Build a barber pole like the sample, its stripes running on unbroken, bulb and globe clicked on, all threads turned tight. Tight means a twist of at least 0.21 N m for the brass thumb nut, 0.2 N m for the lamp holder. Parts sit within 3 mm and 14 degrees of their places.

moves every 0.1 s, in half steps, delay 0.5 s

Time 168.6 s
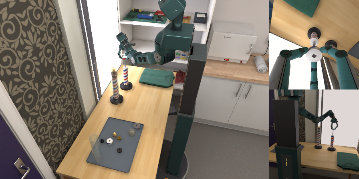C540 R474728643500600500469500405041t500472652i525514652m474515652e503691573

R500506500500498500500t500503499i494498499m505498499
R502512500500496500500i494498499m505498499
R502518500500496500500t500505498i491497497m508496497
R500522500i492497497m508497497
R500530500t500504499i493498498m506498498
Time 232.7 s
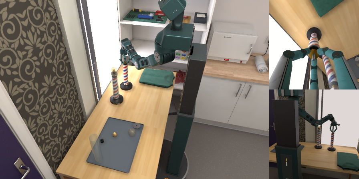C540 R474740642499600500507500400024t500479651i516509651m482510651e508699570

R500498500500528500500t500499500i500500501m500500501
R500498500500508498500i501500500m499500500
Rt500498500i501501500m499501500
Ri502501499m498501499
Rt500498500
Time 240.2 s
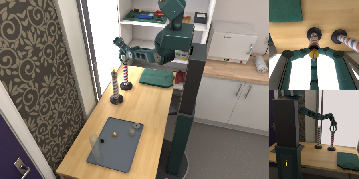C540 R473740643500600500428500430028t500477651i519511651m481511652e498680576

R502498502502406500500t500502501i498499501m503498500
R502500502502448500500
Rt500503501
Rt500500499i499499499m501499499
R500500498498518500500t500504498i495497497m505497497
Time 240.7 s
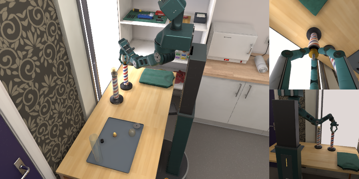C540 R473740642500600500500500400031t500476651i520512651m479512652e506697570

R500500498498560500500t500507497i491495496m509495496
R500500500500594500500i491495496m509495496
R498500500500608500500t500507497m509495496
R498498500500606500500t500508497i490494495m511494495
R498498500502590498500t500509496i489494494m512493494
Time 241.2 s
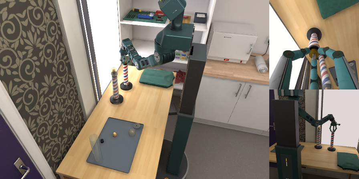C540 R474740643500600500532500405027t500477652i518511652m482511652e510700570

R498500502502576498500i488493494m513492494
R500498502500564500500t500506497i492495496m508495496
R500498500500538500500t500502499i498499499m502499499
R500498502500514500500t500499500i501500500m499500500
Rt500499500i501501500m499501500
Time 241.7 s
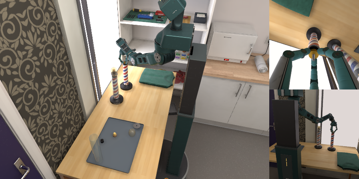C540 R474740642500600500450499413024t500479651i517510651m483510651e503692572

Rt500498500i501501500m498501500
Rt500498500i501500500
hold
R500502498500494500500
R500502498500472500500
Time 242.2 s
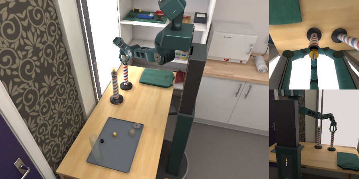C540 R473740643500600500422500437027t500478651i519511652m481511652e497677577

R500500500500448500500i501501500m499501500
R502500500500434500500t500499500i502501500m498501500
R502500500500420500500t500498501m498501501
R500500498500402500500
R500500500500392500500i501501501
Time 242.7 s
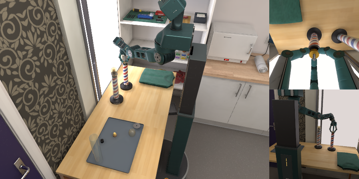C540 R473740642500600500425500434030t500476651i520511652m480512652e497678577

R502500500500390500500t500501500m501500500
R502500502502420500500t500505500i496498500m505497500
hold
Rt500502500i498499500m502499500
R500500498498504500500t500503499i496498498m505497498
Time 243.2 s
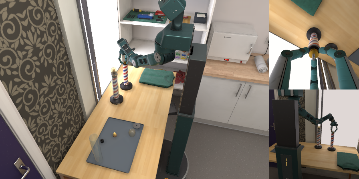C540 R473740642500600500488500401035t500474652i522512652m478513652e505695571

R500500498498534500500t500506497i492496496m508495495
R502500500498576500500t500505498i494496497m506496497
R500500500500602500500t500506498i494496498m507496497
R500498500502610500500t500507497i493496497m508495496
R500498500502600500500t500508496i491495496m510494495
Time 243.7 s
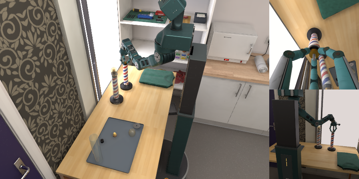C540 R473740643500600501533501406028t500478652i519511652m481511653e510701570

R502498500500582500500t500509496i490494495m511493494
R500498500500572500500
R502498500500554498500t500504499i495497498m506496498
R502498498500528500500t500499500i500500501m500500501
R502498498500494500500i501500500m499501500
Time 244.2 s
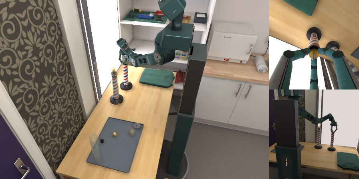C540 R473740642500600500459500409024t500479652i517510651m482510652e504694571

R502500500500462500500t500498500i501501500
R502500500500440500500t500498500i502501499m499501499
R500500498500430500500
R500500498500412500500m499501500
R500500500500396500500t500499500i502501500m498501500
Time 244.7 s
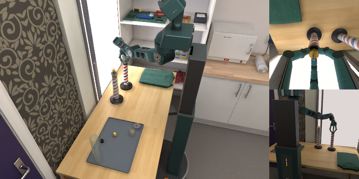C540 R473740643500600500423500437026t500478652i518510652m481511653e497678577

R502500500500390500500t500499500i502501501
R502500500500398500500t500502500i499500501m502499500
R502500502500438500500t500504501i498499501m503498501
Ri497498501
R498502500500500502500t500501500i498499500m501499500
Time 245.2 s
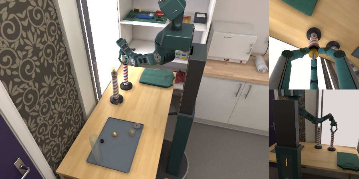C540 R473740642500600500476500403031t500476652i520512651m480512652e503694571

R498502498500512502500t500505498i493496497m507496497
R500500498500550500500t500506497i492495496m508495496
R500500498500590500500i493496497m506496497
R500500498500608500500t500506497i493496496m507496496
R498498498500606498500t500507497i491495496m509495496
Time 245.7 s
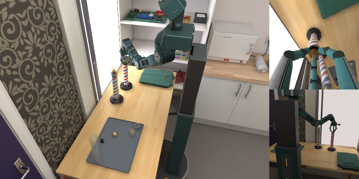C540 R474740643500600500533500406027t500478653i519511653m481511653e510700570

R498498500500592498500t500508496i490494495m510494495
R500498500500578500500t500509496i489493494m512493494
R500498500500568500500t500508497i490494495m510494495
R500498500500544500500t500503499i496498498m504498498
Rt500499500i501500500m499500500
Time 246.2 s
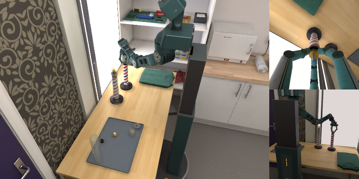C540 R474741642499600500470500405024t500479652i517510652m482510652e505696571

R500498500500480500500t500498500i501501500
R500498500500452500500t500498500i501501500m499501500
R500500498500436500500t500498500i501501500m498501500
R500500498500424500500t500498500i502501500m498501500
R500502500500406500500
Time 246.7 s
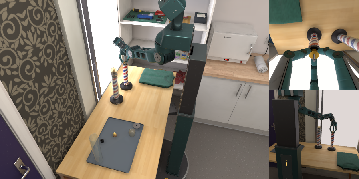C540 R473741642500600500423500436025t500479652i518510652m482510652e498678577

R502502500500392500500m499501500
R502500500500388500500t500499500i501501500m499501500
R502498502502412500500t500504500i497498500m503498500
R502500502502456502500
R500502498500490500500t500504500
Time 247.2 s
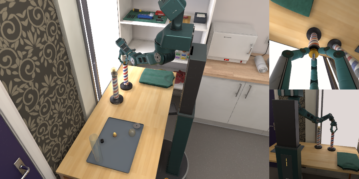C540 R473740642500600500465500406031t500476652i520512652m480512652e502692572

R500500498500502500500t500501499i499499499m502499499
R500500498500526500500t500504498i495497497m506497497
R502502500498568500500t500506497i492495496m508495496
R500500500498600500500t500507497m508495496
R500500500500610500500t500507497m509495496
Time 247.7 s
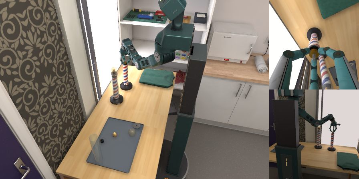C540 R473740643500600500534501406027t500478652i519511652m481511652e510700570

R500500500502602498500t500508497i491495496m510494495
R500498500500584498500t500509496i490494495m511493494
R500498500500572500500t500510496i489493495m512493494
R502498500500560500500t500505498i494496497m507496497
R502498498500536500500t500501500i498499500m501499500
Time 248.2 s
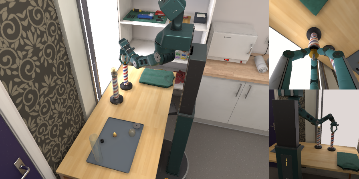C540 R473741642499600499481499402024t500479651i517510651m482510651e506697571

Rt500499500i501500500m499500500
Rt500498500i501501500m499501500
Rt500498500i502501500m499501500
hold
hold
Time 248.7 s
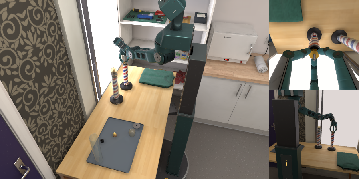C540 R473740643500600500423500436024t500479651i517510651m482510651e498680576

R498500500500474500500m500500499
R498500500500446500500
R502502498500434500500t500499500
R502500500502422500500t500498500i502501500m498501501
R502500500500404500500
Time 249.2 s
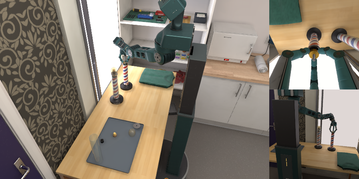C540 R474740642500600500422500437030t500476652i520511651m480512652e497677577

R502500500500392500500i502501501m498501501
R500500500500388500500t500499501
R502500502502416500500t500503501i497498501m503498501
R502498502502462502500t500504500
Rt500505500i496497500m504498500
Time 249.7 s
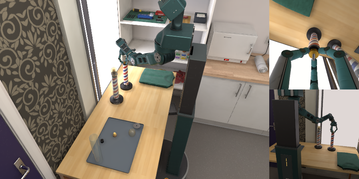C540 R473740642500600500467500406032t500475652i521512652m479512652e502692572

R498500498498502500500t500503499i496498498m504498498
R500502498498530500500t500507498i491495496m509495496
R500500498500572500500t500511495i487492493m513493493
R498500500500602500500t500509496i490494495m510494495
R498500500500610498500
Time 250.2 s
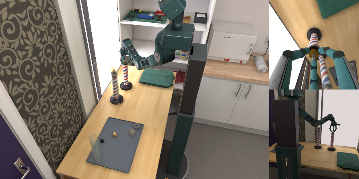C540 R474740643500600501533501406028t500477652i519511653m480511653e510701570

R498498500500600498500t500509496i489493495m511493495
R500498500500582498500t500511496i487492494m513493494
R500498500500572500500t500511495i486492493m513492493
R500498500500558500500t500506498i493496497m507496497
R500498500500532500500t500501500i499499500m501499500
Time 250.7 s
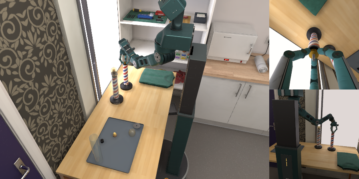C540 R474741642499600500479500402024t500480652i517510652m483510652e506697570

R500498500500502500500t500499500i501500500m499500500
R500500500500468500500t500498500i501501500m499501500
R500500500500446500500t500498499i501501499m498501499
R502500500500436500500t500498499i502501499
R500500500500420500500t500498500m498501500
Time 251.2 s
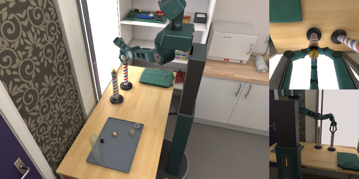C540 R473740642500600500423500436024t500479652i517510652m482510652e498680576

R500502500500400500500i502501500
R502502498500390500500i502501500m498501500
R502500500502390502500t500501501i500500501m500500501
R502498502502424502500t500504500i497498501m503498501
R502500502t500505500
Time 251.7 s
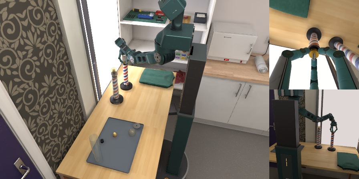C540 R473740642500600500453500412030t500476652i520511652m480512652e501689573

Rt500502499i499499499m501499499
R500502498500506500500t500505498i495497497m506497497
R500500498498538500500t500505498i494496497m507496497
R500500498498580500500t500506498m507496497
R500500498500604498500t500507497i493496497m508496496
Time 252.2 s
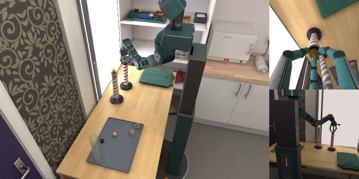C540 R474740643500600501533501406029t500477653i520512653m480512653e510700570

R500500498500610498500t500508497i492495496m509495496
R500498498500598498500t500509496i490494495m510494495
R500498498500580500500t500510496i489493495m512493495
R500498500500570500500t500511495i488493493m513492493
R500498498500552500500t500506498i494496497m507496497
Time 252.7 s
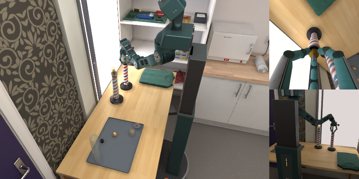C540 R473741643499600500496500400025t500479652i518510651m482510652e508699570

R502498498500526500500t500499500i499500500m499500500
R500498498500494500500i501500500
R500498498500462500500t500498500i501501500m499501500
R500500498500442500500t500498500i502501500m498501500
R502500500500434500500t500498500
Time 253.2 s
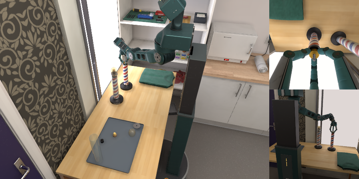C540 R473741643500600500427500432024t500480652i517510651m483510652e499683576

R502500500500416500500t500498500i502501500m498501500
R500502500500398500500t500498500i502501500m498501500
R500502500500390500500
R502498500502396500500t500502500i499499500m502499500
R502498500502434500500t500504500i497498500m504498500
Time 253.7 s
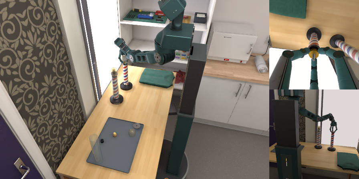C540 R473740642500600500444500417029t500477652i519511652m480512652e500687574

Rt500504500
R500502500t500504500i497498500m503498500
R500502500498508502500t500503499i497498499m503498499
R500502500498546500500t500505498i493496497m507496497
R500500498500588500500t500507496i490495495m510494495
